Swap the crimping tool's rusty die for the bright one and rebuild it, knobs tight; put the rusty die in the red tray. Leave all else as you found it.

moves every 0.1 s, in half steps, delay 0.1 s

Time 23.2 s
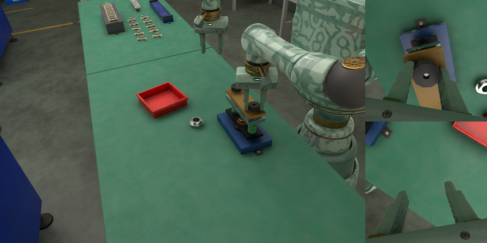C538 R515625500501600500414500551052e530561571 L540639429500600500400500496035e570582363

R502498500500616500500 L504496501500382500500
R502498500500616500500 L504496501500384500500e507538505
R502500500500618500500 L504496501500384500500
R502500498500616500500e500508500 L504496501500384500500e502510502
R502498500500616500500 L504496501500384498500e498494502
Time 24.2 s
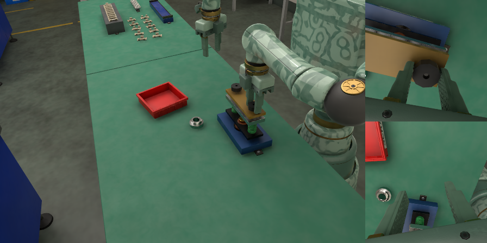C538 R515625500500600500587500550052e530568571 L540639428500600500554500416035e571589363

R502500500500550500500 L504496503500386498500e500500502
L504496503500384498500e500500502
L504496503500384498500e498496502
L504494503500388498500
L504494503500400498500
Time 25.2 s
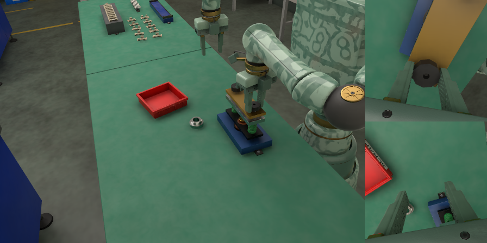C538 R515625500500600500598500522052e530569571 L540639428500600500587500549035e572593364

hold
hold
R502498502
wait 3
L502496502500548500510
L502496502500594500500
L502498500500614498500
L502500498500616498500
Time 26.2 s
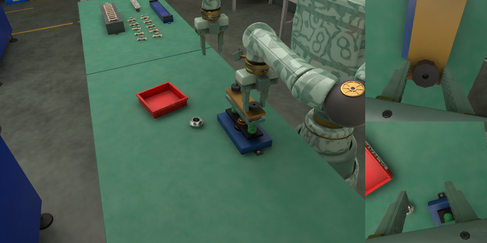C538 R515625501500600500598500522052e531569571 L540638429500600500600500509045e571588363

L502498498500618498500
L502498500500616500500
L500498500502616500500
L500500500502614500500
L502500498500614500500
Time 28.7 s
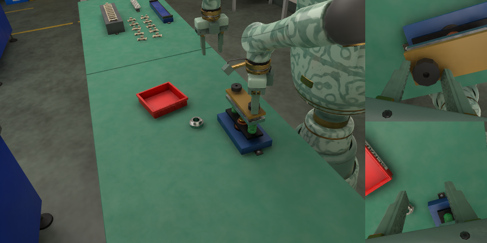C538 R515625501500600500598500522052e531569571 L541638429500600500525500597045e566550369

L502500500500520500460
L502498502500506500460
L500498500500494500460
L500498502500476500490
L500498502500454500490
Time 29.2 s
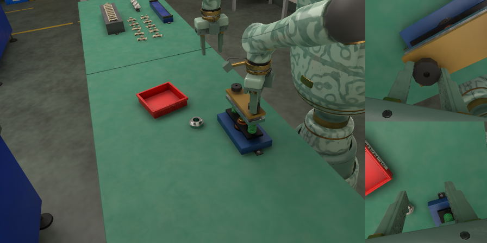C538 R515625500500600500598500522052e531569571 L541638428500600500539500592035e566550369

L500498500498422500490
L500498500498396500500e502520488
L500498500498386500500
L500498498498386500500
L500498498498384500500
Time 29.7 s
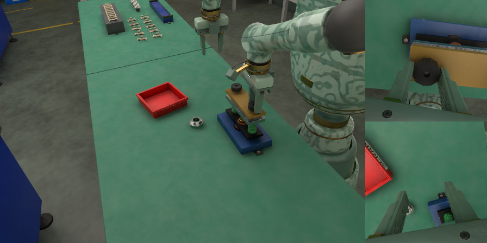C538 R515625501500600500598500522052e531569571 L541638429500600500461500592035e566555367

L501498496498382500500
L501498496498384500500
L501498496496382499500
L503498495496382497500
L503498495498384498500
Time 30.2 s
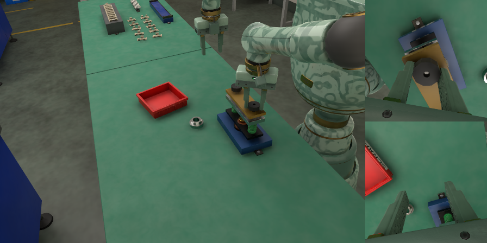C538 R515625501500600500598500522052e531569571 L540638429499600500401499512035e566561365

L505498495498382498500
L505498495498382498500
L507498495498382498500
L507498495498384498500
L509498496498384498500
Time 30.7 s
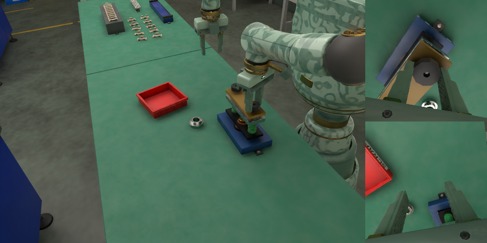C538 R515625501500600500598500522052e531569571 L540638429499600500440499420035e567568363

R504498499 L509498498498382498500
L511498498498382498500
L510498500500382498500e507542495
L510498500500384498500
L510498502500384498500
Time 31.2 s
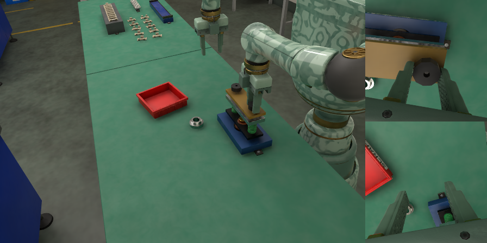C538 R515625500500600500598500522052e531569571 L539638428499600500530500405035e569575362

L510496502500384498500
L507496504500384498500
L507496504500384498500
L507496505502386498500
L505496505502384498500
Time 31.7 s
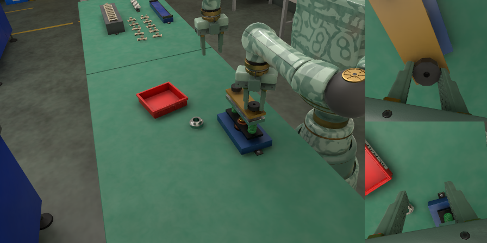C538 R515625500500600500598500522052e531569571 L540638428500600499598500479035e570585362

L503496505502390500500
L503496505502430500500
L501496504502474500500
L501496504502496500500
hold
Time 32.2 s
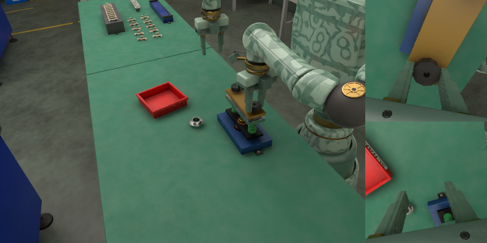C538 R516625500500600500598500522052e531569571 L541638428500600499587500549035e572591364

L502498500500500500500
hold
hold
hold
L501498504502548500510
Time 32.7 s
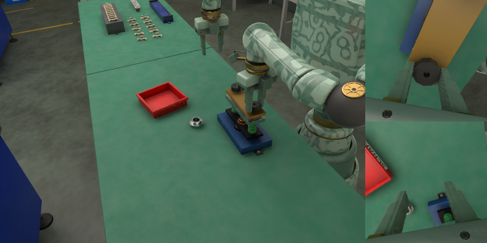C538 R515625500500600500598500522052e531569571 L541638428500600499587500549035e572591364

L501498504502594500500
L501496504500618500500
L502498502500618498500
L500498500500616498500
L500500498502616500500
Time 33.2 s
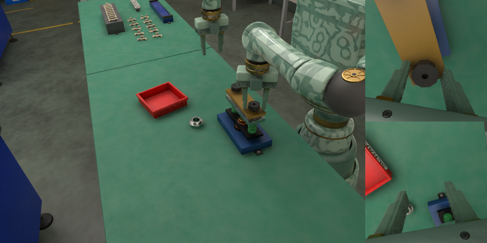C538 R515625501500600500598500522052e531569571 L541638428501600499591499458045e570582363

L500498500502616500500
L502498500502616500500
L502498500500616500500
L502500500500614500500
L500498500502616500500
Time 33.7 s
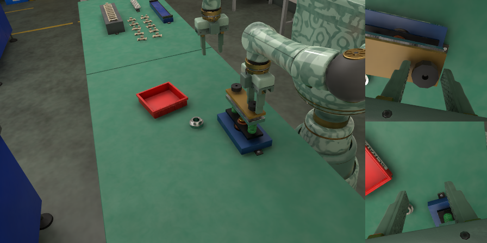C538 R516625500500600500598500522052e531569571 L541638428500600499509499400045e568573363

L500498500502618500500
L500498500500618500500
L502500500500618500500
L502500500502614498500
L502500498502614498500
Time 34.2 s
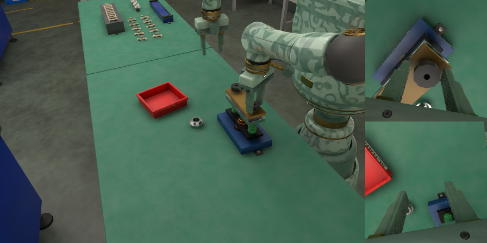C538 R515625501500600500598500522052e531569571 L541638429500600500418500443045e567564364

L500498498500614500500
L500498500500616500500
L502498502502618500500
L500498500502618500500
L500500500502616500500
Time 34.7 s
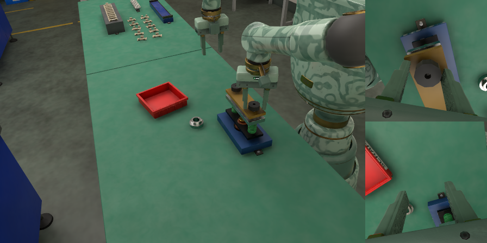C538 R515625501500600500598500522052e531569571 L541638428500600500410500543045e566557366

L502500500500614500500
L502498500500614500500
L502498500500616498500
L500500498500618498500
L500500500502612500500
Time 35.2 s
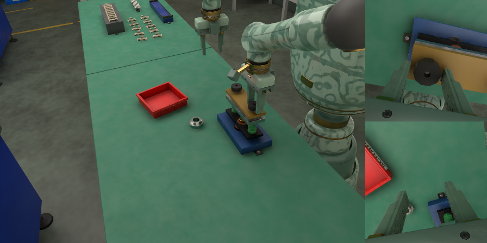C538 R516625501500600500598500522052e531569571 L541638428501600500491500600045e566551369

L500498500502588500500
L502498500500560500500
L502498500500536500500
L502500500500520500460
L500500500500506500460
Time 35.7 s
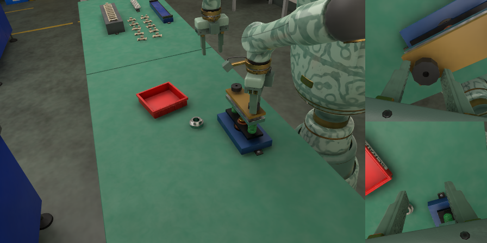C538 R516625501500600500598500522052e531569571 L541638428500600500541500591035e566549370

L502500500500494500465
L502500500500474500500
L502500500500454500500
L502500500500424500500
L500500500498400500500
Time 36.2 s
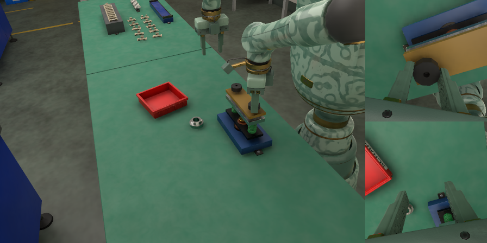C538 R515625501500600500598500522052e531569571 L541638428500600500519500598034e566550369

L500500500498386500500
L500500498498384500500e503526486
L500500498498384500500
L501500496498384500500
L501500496498382500500
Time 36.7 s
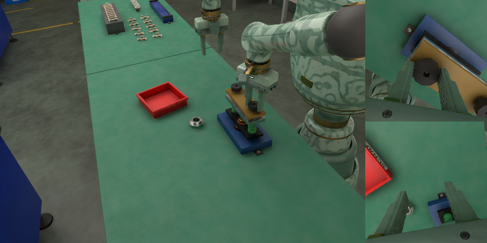C538 R515625501500600500598500522052e531569571 L540638429500600501420499560034e566557366

L503500496496382499500
L503500495496382499500
L503500495498384498500
L505500495498382498500
L505500495498382498500
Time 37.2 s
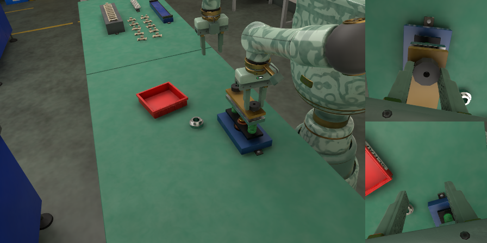C538 R515625501500600500598500522052e531569571 L540638429499600501404499471034e567562364

L507498495498382498500
L507498495498382498500
L509498498498382498500
L509498498498382498500
L509498498501384496500
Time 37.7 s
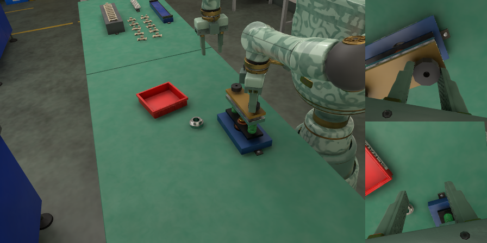C538 R515625501500600500598500522052e530569571 L540638429499600500478500402034e568569363

L508498500501384496500
L508498500500384498500
L508498502500384498500
L508498502500384498500
L507498504500384498500
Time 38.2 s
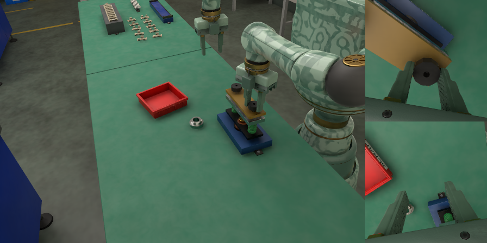C538 R515625500500600500598500522052e531569571 L540638428499600500573500432034e569577362

L507498504500384498500e507546504
L505498503500386498500
L505498505500382498500
L503498505500392500500
L503498505502432500500
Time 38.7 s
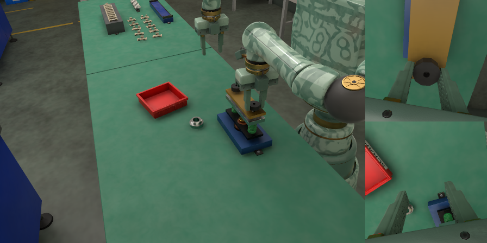C538 R516625500500600500598500522052e531569571 L540638428500600499593500538034e571589363

L501498504502472500500
hold
L501498504
L501498504502510500511
L501498504502548498500
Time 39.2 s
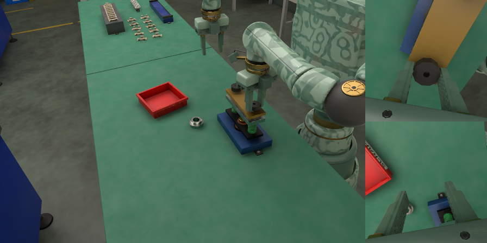C538 R515625500500600500598500522052e530569571 L541638428500600499588500548034e572590363

L501498504502590498500
L500498502500614500500
L500498500500616500500
L502498500502618500500
L502500500502618500500
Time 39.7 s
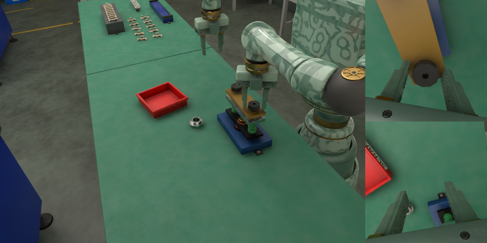C538 R515625501500600500598500522052e530569571 L541638429500600500591499458045e569581362

L502500498502616500500
L502498498500616500500
L500498500500616500500
L500498502502616500500
L500498500502616500500
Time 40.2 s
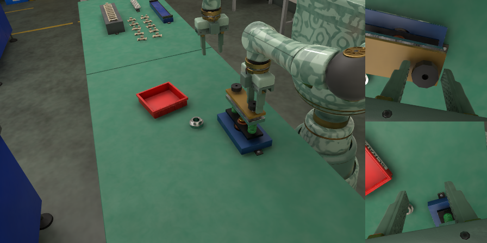C538 R516625500500600500598500522052e530569571 L541638428500600500519500402045e568574362

L502498500500616500500
L502500500500616500500
L502500500500618498500
L500498498502616498500
L500498498502616500500
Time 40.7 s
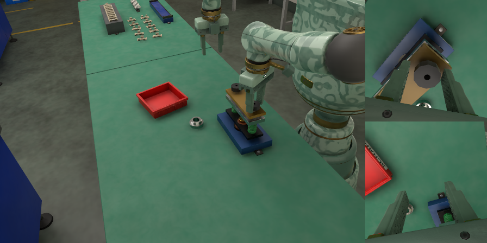C538 R515625501500600500598500522052e530569571 L541638428501600500418500443045e567564364

L502500500502616500500
L502500500500616500500
L500498500500616500500
L500498500500616500500
L502498500502616500500
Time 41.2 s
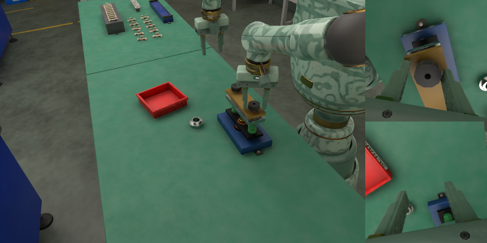C538 R515625501500600500598500522052e530569571 L540637428500600500409500542045e566557366

L502500500502616498500
L502500500500614498500
L500498500500614500500
L500498500500618500500
L500498500502612500500
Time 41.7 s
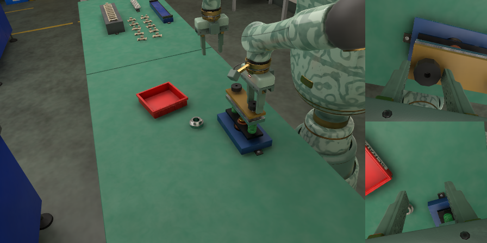C538 R515625501500600500598500522052e530569571 L541637429500600500491500600045e566551369

L502500500502586500500
L502500500500560500500
L500500500500536500500
L500498500500520500460
L502498498500506500460
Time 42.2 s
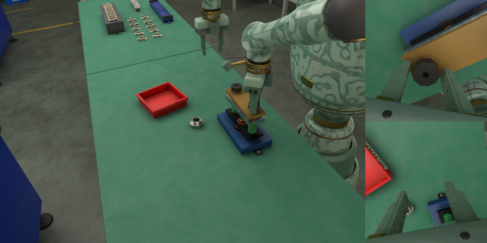C538 R515625501500600500598500522052e530569571 L540637429500600500541500591041e566549370

L502500498500494500460
L502500500500476500500
L502500500498454500500
L502500500498424500500
L502500500500398500500
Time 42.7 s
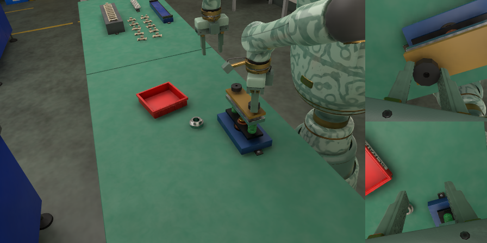C538 R515625500500600500598500522052e530569571 L540637429500600500510500599034e566550369

L502500500498386500500
L502500498498386500500
L502500498498384500500
L502500498498382500500
L503500496498384500500e502530490
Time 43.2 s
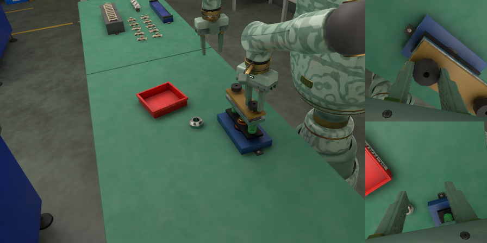C538 R515625501500600500598500522052e531569571 L540637429500600500420500560034e566555366

L503500496498384500500
L503500496498382500500
L505500497498382498500
L505498497498382498500
L505498497498382498500
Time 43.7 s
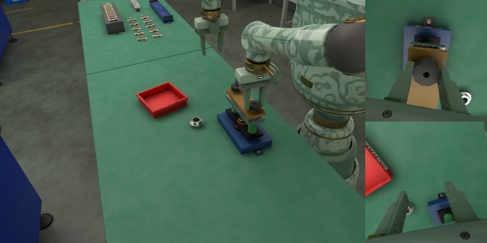C538 R515625501500600500598500522052e531569571 L540637429499600500404499470034e567561364

L507498497498384498500
L507498497498382498500
L507498497498382498500
L507498497498382498500
L508498500500384498500
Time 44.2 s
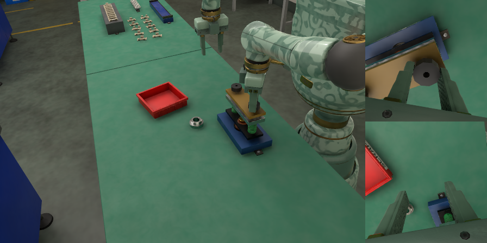C538 R515625501500600500598500522052e530569571 L540637429499600500489500401034e568570363

L508498500500384498500
L508498500500386498500
L508498502500384498500
L506498501500382498500
L506498501500384498500
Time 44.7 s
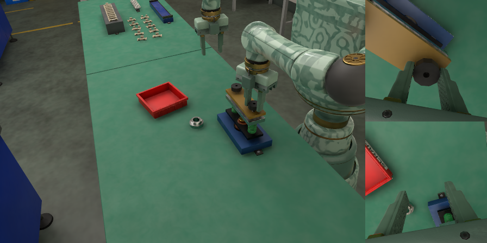C538 R515625500500600500598500522052e530569571 L540637428500600500580500440034e569578362

L505498503500384498500
L505498503500384498500
L504498503500382500500
L504498503500390500500
L504498503500428498500
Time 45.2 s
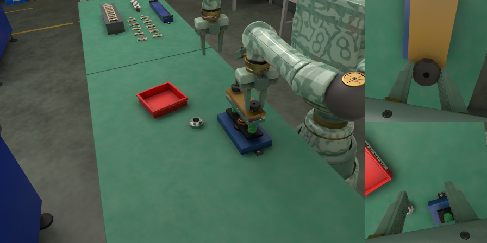C538 R515625500500600500598500522052e531569571 L540637428500600499592500538034e571587363

hold
hold
hold
L502498502502546500511
L502498502502594500500
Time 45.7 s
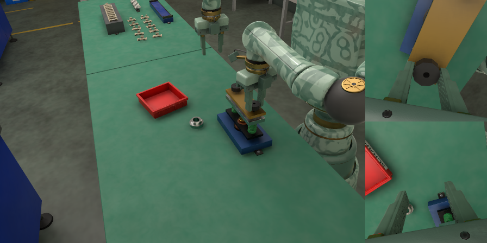C538 R515625500500600500598500522052e530569571 L540637428500600499588500547034e571589363

L502498502500616498500
L502498500500618498500
L500498500500616500500
L500498500502616500500
L502498500502616500500
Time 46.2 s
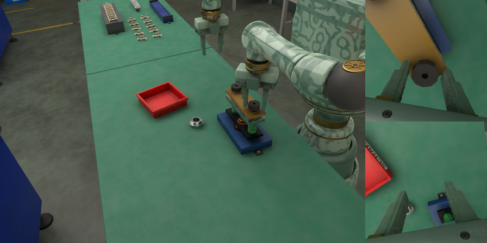C538 R515625500500600500598500522052e530569571 L540637428500600499585500448045e569580362

L502500500500614500500
L502500500500616500500
L500498500502616498500e498474502
L500498500502616498500
L500500498500614500500
